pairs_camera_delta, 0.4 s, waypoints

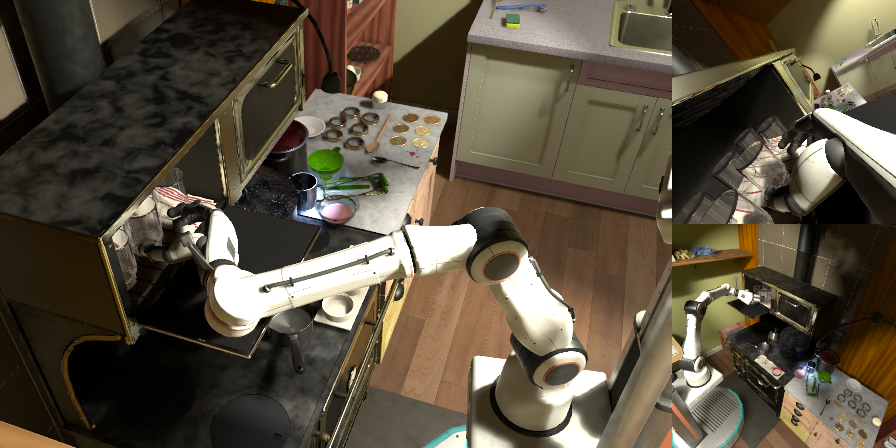R -320 17 1280, -85 -3 53, 44 -60 67, 72, tips 22 20 176, 33 113 178, 9 113 178, -14 57 94, -30 56 85. Base. Camera 2056, 0 -75 -66

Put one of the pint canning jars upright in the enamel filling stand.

position x=-29 y=-8 z=+12 rotation rx=+0.1 ry=-0.1 rz=+0.0 grip=+1 thumb thumb_x=+0 thumb_y=+0 thumb_z=+0 index index_x=+0 index_y=+0 index_z=+0 middle middle_x=+0 middle_y=+0 middle_z=+0 ring ring_x=+0 ring_y=+0 ring_z=+0 little little_x=+0 little_y=+0 little_z=+0 | base forward=+0 left=+0 turn_left=+0.0
